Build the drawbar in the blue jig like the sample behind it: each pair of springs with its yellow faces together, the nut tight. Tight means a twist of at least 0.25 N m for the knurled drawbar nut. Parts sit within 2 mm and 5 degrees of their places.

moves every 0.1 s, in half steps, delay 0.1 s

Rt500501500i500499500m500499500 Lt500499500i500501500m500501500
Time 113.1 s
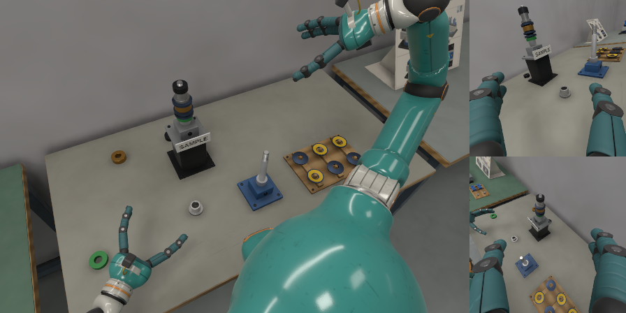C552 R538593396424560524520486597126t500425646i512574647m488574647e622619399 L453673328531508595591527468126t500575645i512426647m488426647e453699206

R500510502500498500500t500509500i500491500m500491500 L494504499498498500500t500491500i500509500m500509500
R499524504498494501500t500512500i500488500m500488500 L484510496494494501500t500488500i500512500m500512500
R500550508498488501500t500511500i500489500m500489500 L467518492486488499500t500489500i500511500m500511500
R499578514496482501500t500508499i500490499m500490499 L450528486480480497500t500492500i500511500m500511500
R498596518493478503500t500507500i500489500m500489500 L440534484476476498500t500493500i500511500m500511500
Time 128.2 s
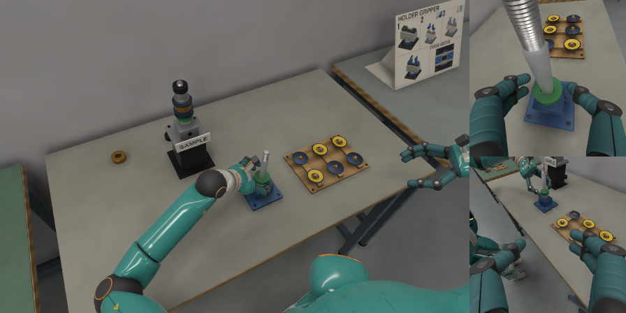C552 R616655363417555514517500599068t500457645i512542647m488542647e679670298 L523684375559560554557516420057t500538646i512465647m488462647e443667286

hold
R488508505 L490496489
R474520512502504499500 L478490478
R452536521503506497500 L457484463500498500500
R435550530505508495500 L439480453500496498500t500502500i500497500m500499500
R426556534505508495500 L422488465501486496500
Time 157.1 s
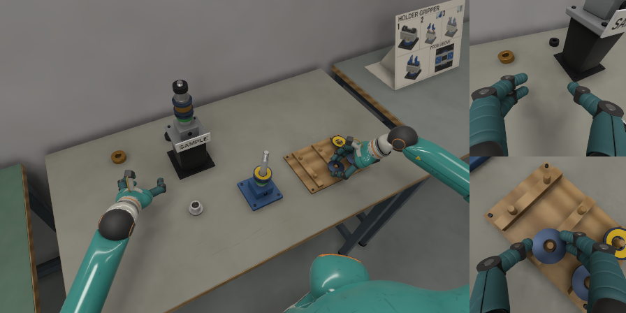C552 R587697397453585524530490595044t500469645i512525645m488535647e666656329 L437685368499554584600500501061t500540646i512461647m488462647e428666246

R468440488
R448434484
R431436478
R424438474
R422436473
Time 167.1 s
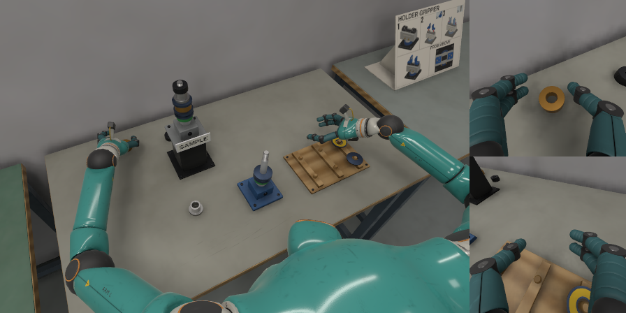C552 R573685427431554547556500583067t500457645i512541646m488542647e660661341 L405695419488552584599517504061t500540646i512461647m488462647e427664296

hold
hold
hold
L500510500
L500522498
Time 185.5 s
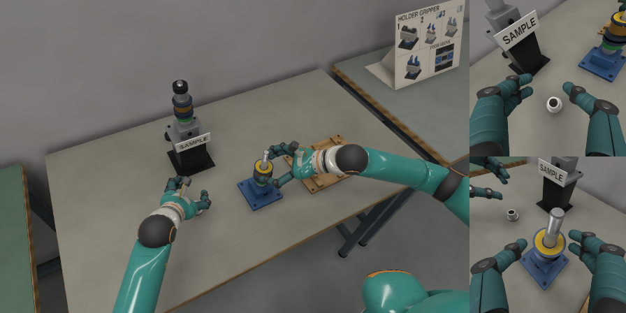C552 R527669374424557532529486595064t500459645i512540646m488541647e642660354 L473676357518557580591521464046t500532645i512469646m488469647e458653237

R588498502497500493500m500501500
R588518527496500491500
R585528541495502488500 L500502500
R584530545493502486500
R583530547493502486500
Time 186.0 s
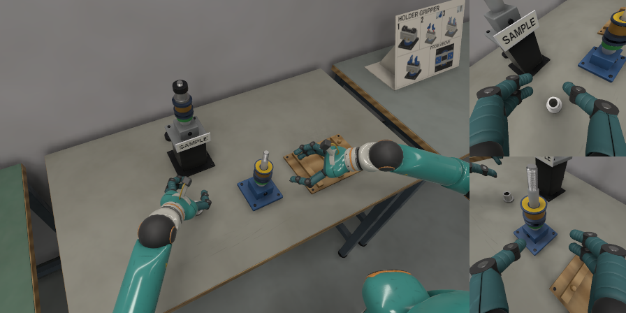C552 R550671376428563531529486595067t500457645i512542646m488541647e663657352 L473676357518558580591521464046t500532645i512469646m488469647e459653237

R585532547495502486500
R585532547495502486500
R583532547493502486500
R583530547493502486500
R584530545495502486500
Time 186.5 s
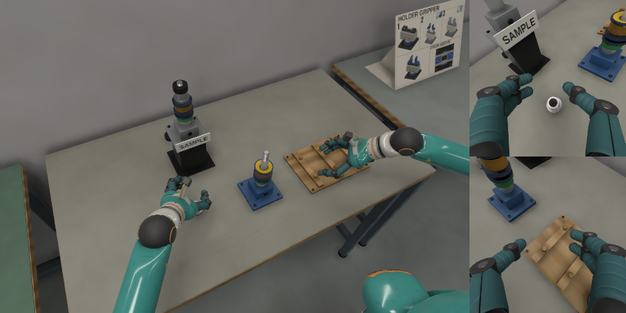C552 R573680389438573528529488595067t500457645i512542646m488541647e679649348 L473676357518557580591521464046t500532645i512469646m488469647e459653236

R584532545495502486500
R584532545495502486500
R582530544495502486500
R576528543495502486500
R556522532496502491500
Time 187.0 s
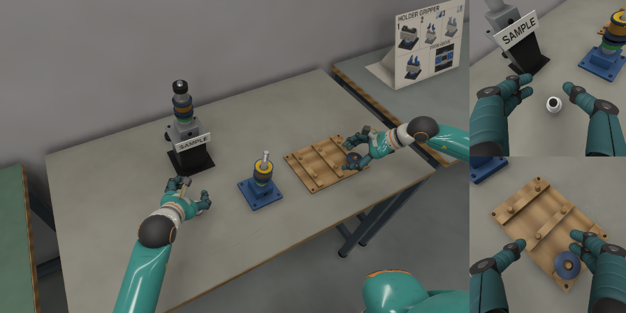C552 R597689401448581525529490595067t500457645i512542646m488541647e688644343 L473676357518557580591521464046t500532645i512469646m488469647e459653236

R535514519497502493500
R517506508
hold
hold
hold
R501512504
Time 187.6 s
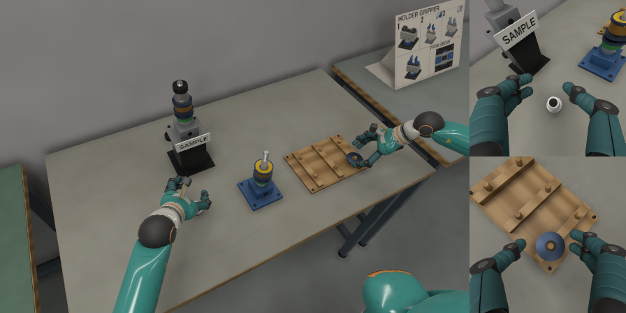C552 R606692406452585524530490595067t500457645i512542646m488541647e690643343 L473676357518557580591521464046t500532645i512469646m488469647e459653236

R502524509
R503532505
R500528500
R500518500
hold
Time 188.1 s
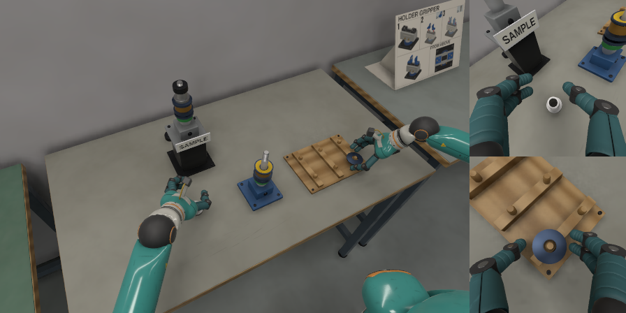C552 R606698407452585524530490595067t500457645i512542646m488541647e689646343 L473676357518558580591521464046t500532645i512469646m488469647e459653236

hold
Rt500504500i500496500m500496500
Rt500512500i500488500m500488500
Rt500512500i500488500m500488500
Rt500512500i500488500m500488500
Rt500501500i500499500m500498500
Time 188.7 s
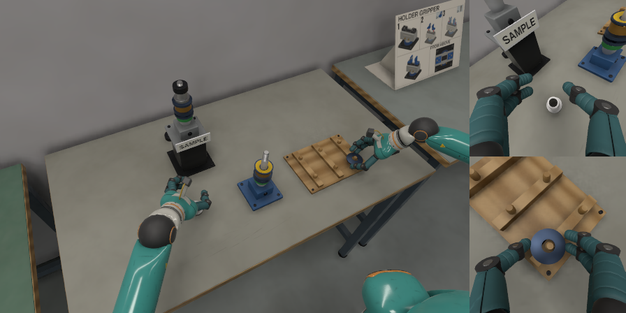C552 R606699407452585524530490595050t500466645i512532647m488534647e689646342 L473676357518557580591521464046t500532645i512469646m488469647e459653236

Rt500504499i500500499m500495499
Rt500508498i500498499m500492498
Ri500497499
R500498500t500511498i500495499m500489498
R500484500m500488498
R496466499i500497500
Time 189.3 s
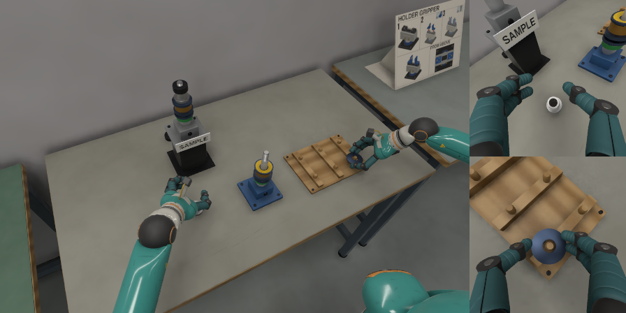C552 R606699407452585524530490595046t500468645i512527645m488535647e689646342 L473676357518558580591521464046t500532645i512469646m488469647e459653236

R477452493i500498500m500487498
R457444484
R436442475
R419444468e456500529
R413446467
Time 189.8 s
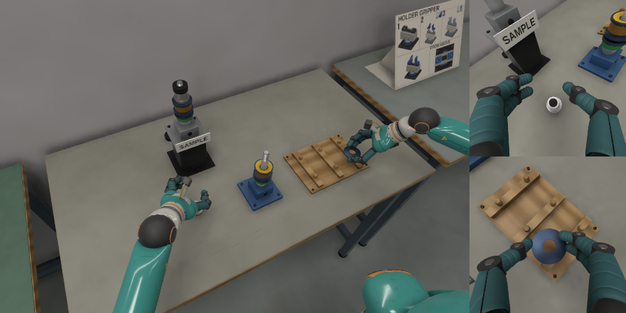C552 R597686404452585524530490595044t500468645i512524645m488535647e686642346 L473676357518557580591522464046t500532645i512469646m488469647e459653236

R413446467
R413446467
R412446465
R413446467
R413446467
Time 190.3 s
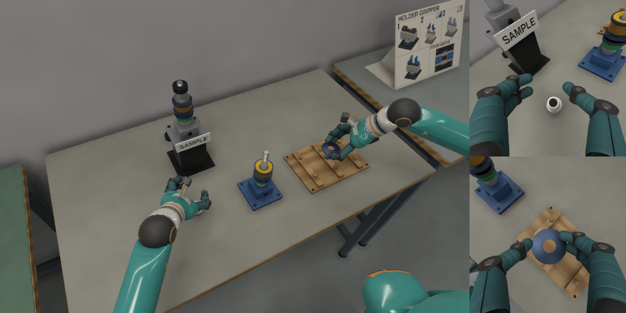C552 R573671395452585524530490595044t500468645i512524645m488535647e669641355 L473676357518558580591521464046t500532645i512469646m488469647e459653237

R413446467500502500500
R414446465
R413446467
R413448467
R417456468
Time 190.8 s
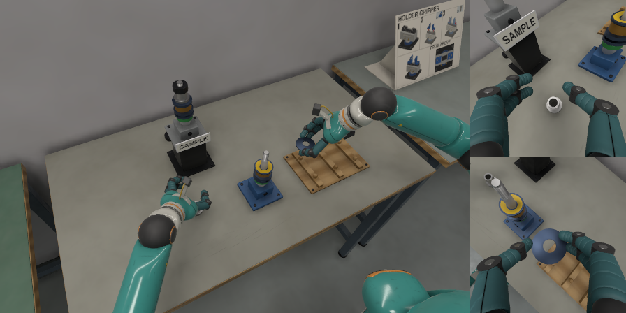C552 R549656386453585524531490595044t500468645i512524645m488535647e646634361 L473676357518558580591522464046t500532645i512469646m488469647e459653237

R419466468
R425486470
R432502474
R445510479e449506490
R461508484
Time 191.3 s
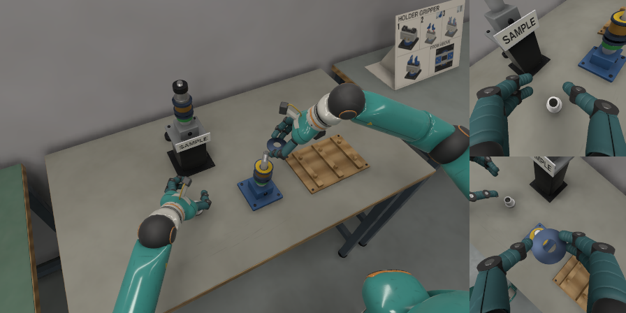C552 R528650377453585524531490595044t500468645i512524645m488535647e625629361 L473676357518558580591521464046t500532645i512469646m488469647e459653237

R481504493
hold
hold
hold
R502510500
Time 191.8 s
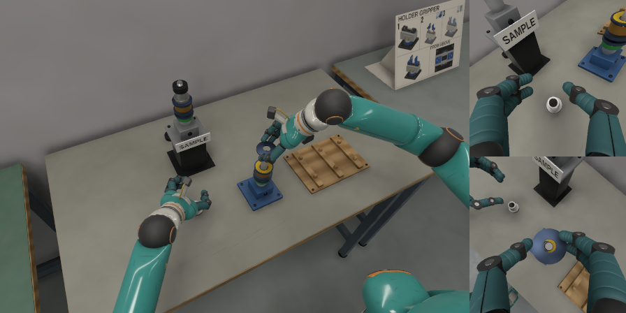C552 R523651375453585525531490595044t500468645i512524645m488535647e620630360 L473676357518557580591522464046t500532645i512469646m488469647e459653236

R502520499
R502532499
R502542500
R500544502
R500542500
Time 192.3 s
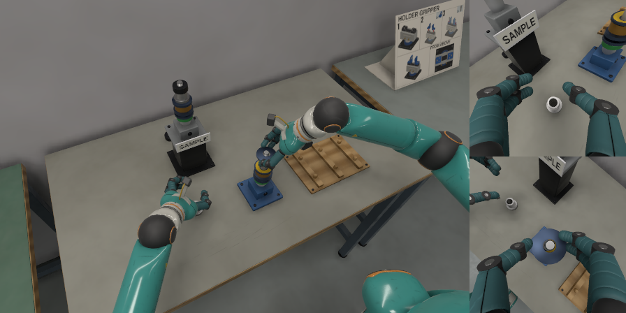C552 R523657375453585525531490595044t500468645i512524645m488535647e621633360 L473676357518558580591521464046t500532645i512469646m488469647e459653236

R500542498
R500540498
R500532500
R500522500t500506499m500490498
R500512500t500502500m500497500
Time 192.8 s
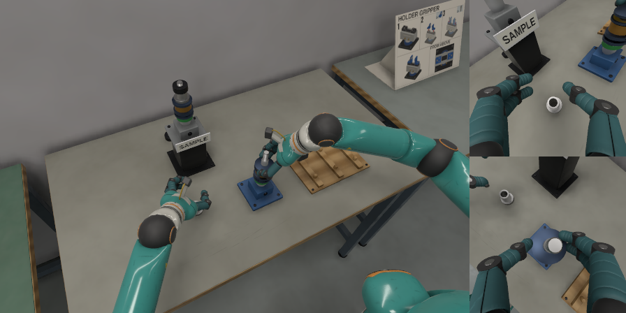C552 R523668375453585525531490595044t500468645i512524645m488535647e623639359 L473676357518558580591521464046t500532645i512469646m488469647e459653236

Rt500499500i500501500m500501500
Rt500498500i500503500m500502500
Rt500497500i500504500m500503500
Rt500496500i500505501m500504500
Rt500493500i500515501m500507500
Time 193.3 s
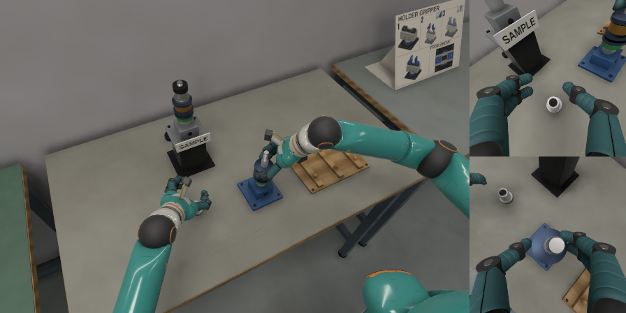C552 R523670375453585525531490595048t500466645i512526645m488538647e623640359 L473676357518558580591521464046t500532645i512469646m488469647e459653236

Ri500515501m500504499
Ri500510501m500500499
hold
Rm500498500
Ri500499500
hold
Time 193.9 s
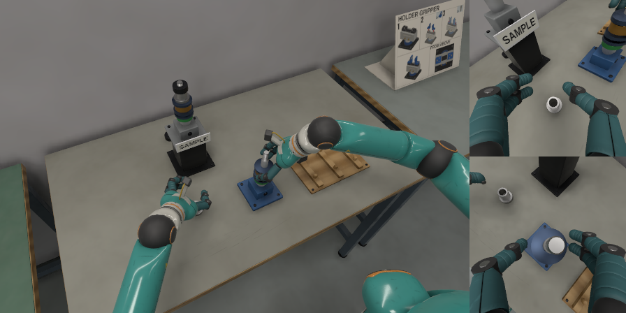C552 R523670375453585524531490595064t500459645i512540647m488540646e623640359 L473676357518557580591521464046t500532645i512469646m488469647e459653236

hold
R514496493 L500514500
R530490485t500504500i500496500m500496500 L500534500500496500500
R556482480500502502500t500503500i500498500m500498500 L502558500500492500500
R578478482501502506500t500507500i500495500m500495500 L502572500500490500500
R587488513502502517500t500501500i500499500m500499500e607524501 L502564500500490500500
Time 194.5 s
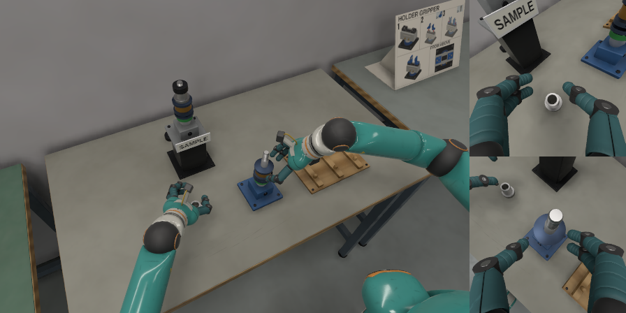C552 R532667372452584525532490594059t500462645i512538647m488538647e629640360 L473685357515558580592521468046t500532645i512469646m488469647e460656236

R585502549502504527500t500505500i500496500m500496500 L502542500500492500500
R583508567502504533500t500499500i500499500m500498500 L502522500
R580508570504504534500i500499500
R578510568504504534500
R573510563505504532500t500499500
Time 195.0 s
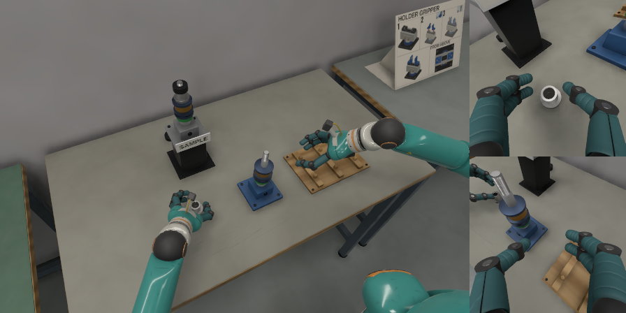C552 R554667386432567529537497593054t500464645i512535647m488535647e662648356 L474693357511558581594521472046t500532645i512469646m488469647e462662235

R554506548505504524500
R533504533503502515500
R515502516
R505502505
hold
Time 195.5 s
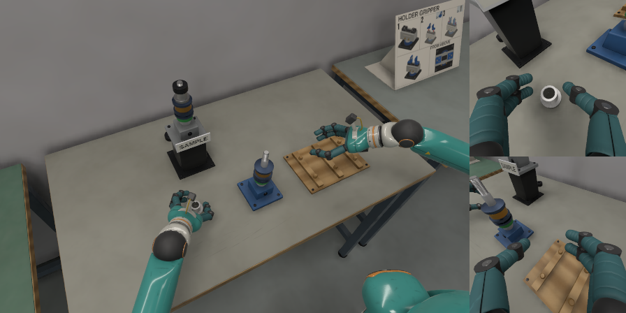C552 R564668395423555532538500592054t500464645i512535647m488535647e677651348 L473693357511558581594521472046t500532645i512469646m488469647e462662235

hold
L502512500
L501526502
L501532502
L501528502
L500518500
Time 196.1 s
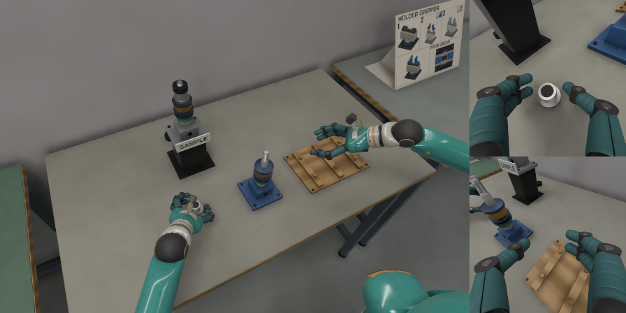C552 R565668395423555532538500592054t500464645i512535647m488535647e678651348 L474698358511558581594521472046t500532645i512469646m488469647e463664236

hold
hold
Lt500496500i500504500m500504500
Lt500488500i500512500m500512500
Lm500512500
Lt500488500i500512500m500512500
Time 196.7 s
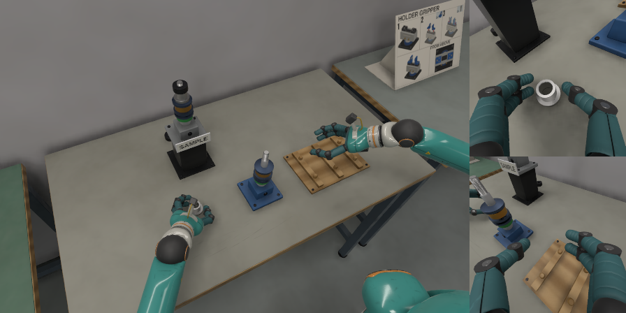C552 R565668395423555532538500592054t500464645i512535647m488535647e678651348 L474700358511558581594521472039t500528645i512472646m488473647e464665236

Lt500501500i500499500m500500499
Lt500499498i500499499m500502498
L500498500t500496497i500500498m500504497
L502484500i500502499
L503466503t500494499i500504500m500506499
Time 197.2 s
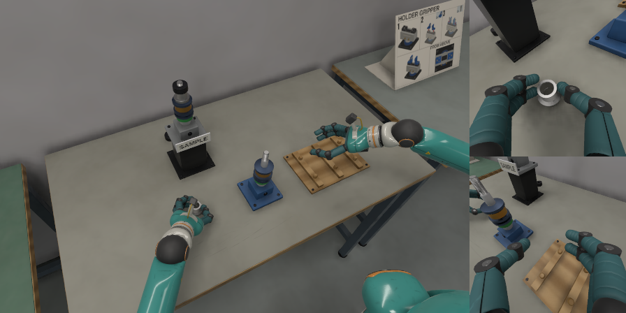C552 R565668395423555532538500592054t500464645i512535647m488535647e678651348 L474700357511558581594521472026t500522644i512480646m488478646e464665235

L521446507500504500500i500503500
L538430511500506500500
L550420516500506502500t500495499m500508499e495482528
L557418518500508500500t500494499i500502500m500508498
L559416518500510500500
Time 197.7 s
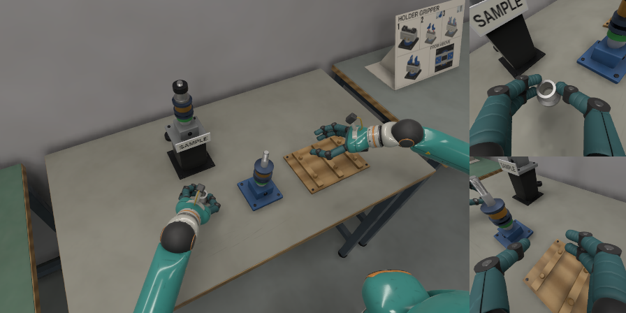C552 R565668395423555532538500592054t500464645i512535647m488535647e678651348 L481685360513558581592522469023t500520645i512483645m488478647e462660239

L557414518500508500500m500509498
L560418516500508500500
L560418516500510500500t500493498i500501500
L557416518500510500500
L557418518500508500500
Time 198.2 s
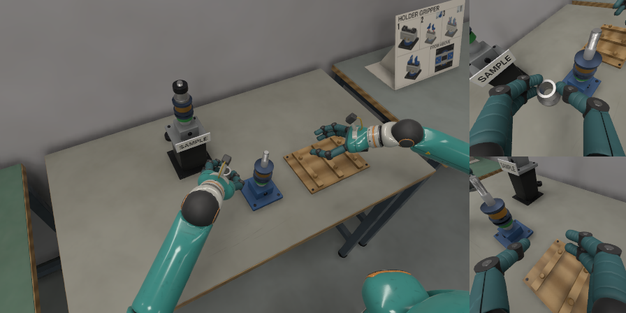C552 R565668395423555532538500592054t500464645i512535647m488535647e678651348 L498662365520558579590522461021t500520645i512485645m488478647e462652252

L561428519500506500500i500501500m500510497
L565442520500506500500
L567472520
L565496520500502498500
L552506514
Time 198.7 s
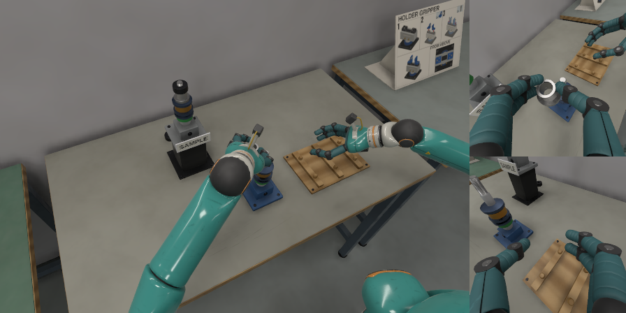C552 R565668395423555532538500592054t500464645i512535647m488535647e678651348 L515645370524558578587522456021t500520645i512486645m488478647e466643266

L537508511
L519504505
hold
hold
hold
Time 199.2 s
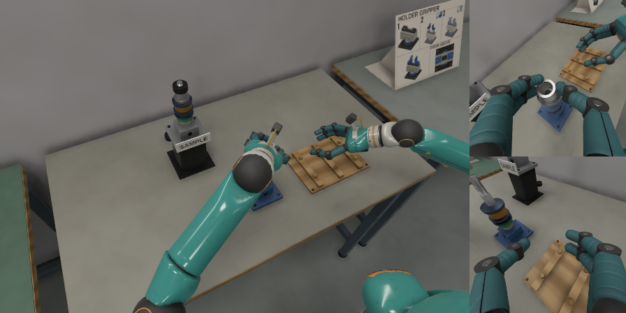C552 R565668395423555532538500592054t500464645i512535647m488535647e678651348 L524646372525557578587521456021t500520645i512486645m488478647e470644272

L497506505
L495514511
L495526511
L496532509
L497540505
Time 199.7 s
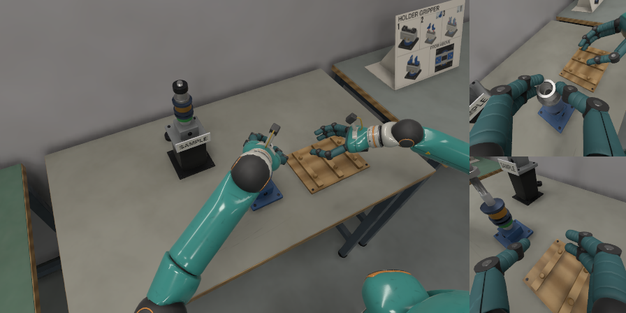C552 R565668396423555532538500592054t500464645i512535647m488535647e678651348 L523650374525557578587521456021t500520645i512486645m488478647e470646272

L500544500
L500542500e506530491
L498538500
L498532500
L498526500t500495498m500508497
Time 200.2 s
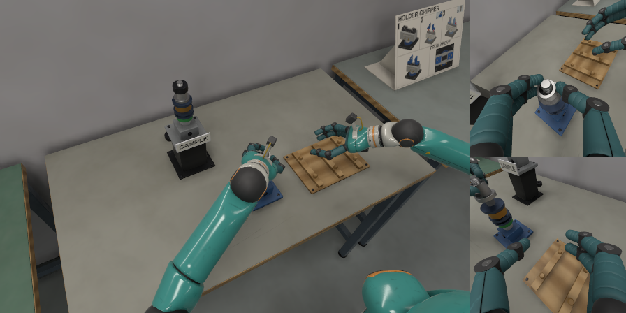C552 R565668395423555532538500592054t500464645i512535647m488535647e678651348 L523661375525557578587521456021t500520645i512485646m488478647e472653269

L496522499t500498500m500503500
Lt500501500i500500499m500499500
Lt500501500i500498500m500497500
Lt500502499i500496500m500496500
Lt500503499i500495500m500495500
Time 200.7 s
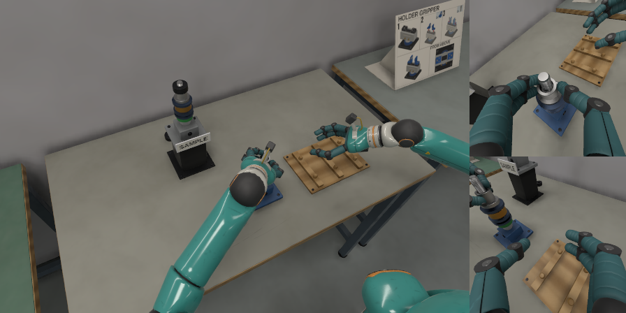C552 R565668396423555532538500592054t500464645i512535647m488535647e678651348 L523664375525557578587521456025t500523646i512484645m488478647e472655268

Lt500508500i500489501m500494500
Lt500508500i500490501
Lt500504500m500497499
Lm500499499
Li500498500
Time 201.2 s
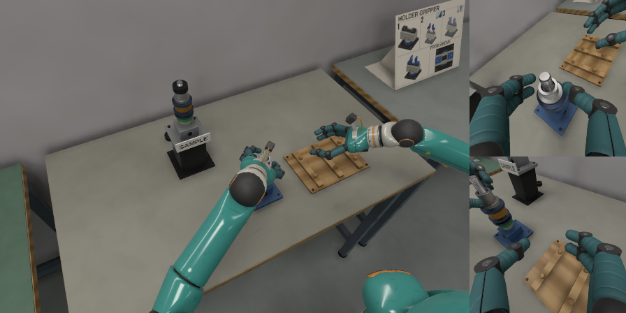C552 R565668395423555532538500592054t500464645i512535647m488535647e678651348 L522664375525557578587521456042t500531646i512473646m488471647e472655268

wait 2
L497496485
L491490467t500504500i500495500m500496500
L478484445t500505500i500494500m500494500
L463486430t500505500
L438506442500502500500
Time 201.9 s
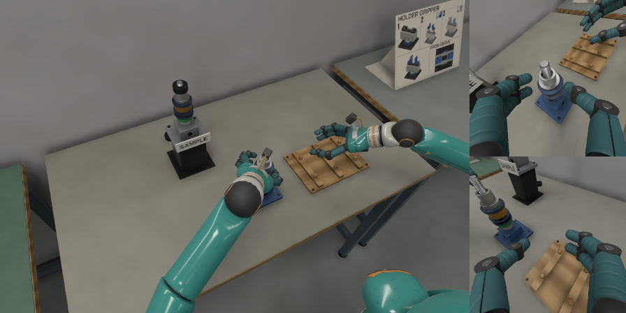C552 R565668395423555532538500592054t500464645i512535647m488535647e678651348 L519662366525557578587522456050t500534645i512467646m488467646e468654263

L418530466
L408542480500504498500
L407544484500504498500
L405542484500502498500
L405544484500502498500
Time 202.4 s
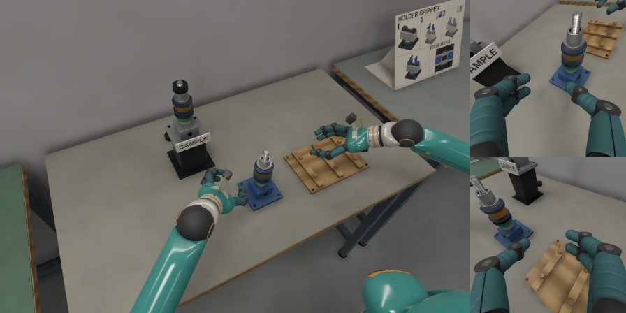C552 R565668395423555532538500592054t500464645i512535647m488535647e678651348 L496670357528557578586521454053t500536645i512466646m488465646e460653243

L405544484500504498500e499512463
L407544484
L407546484502502499500
L407546484502502499500
L410544483500504500500
